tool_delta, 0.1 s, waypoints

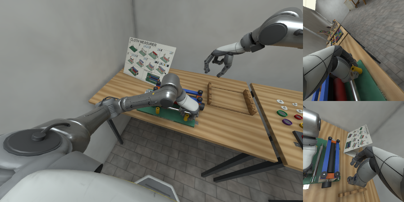R 302 281 452, 0 100 0, -64 0 77, 40, tips 14 23 134, 26 78 135, 7 79 135, -11 43 71. L 194 480 331, 11 98 18, -91 3 42, 13, tips 16 -36 134, 26 -64 135, 7 -64 135, -11 -47 60. Base. Camera 541, 0 73 68, 100 0 0

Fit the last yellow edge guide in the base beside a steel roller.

R501500499500500500501t499500500i500500500m500500500r500500500 L502501511499501500488t499485495i497509496m499506497r500500500 B500500500
